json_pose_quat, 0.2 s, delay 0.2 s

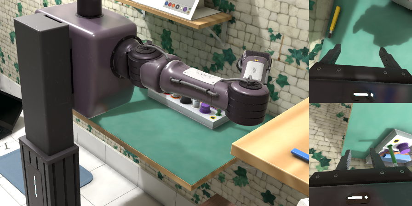R 484 -322 120, 46 21 -86, -42 91 0, 47. L 548 281 64, 49 -1 -87, -81 -38 -45, 96. Base. Camera -694 -990 852, 64 61 -48, 71 -71 5
{"right": {"position": [0.484, -0.322, 0.120], "rotation": [0.256, -0.206, 0.943, 0.054], "gripper": 0.047}, "left": {"position": [0.548, 0.281, 0.064], "rotation": [0.137, -0.803, 0.540, -0.214], "gripper": 0.096}, "base": [0.000, 0.000, 0.000]}

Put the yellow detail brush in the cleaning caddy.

{"right": {"position": [0.484, -0.322, 0.121]}, "left": {"position": [0.585, 0.321, 0.051], "rotation": [0.033, -0.829, 0.517, -0.209], "gripper": 0.103}}
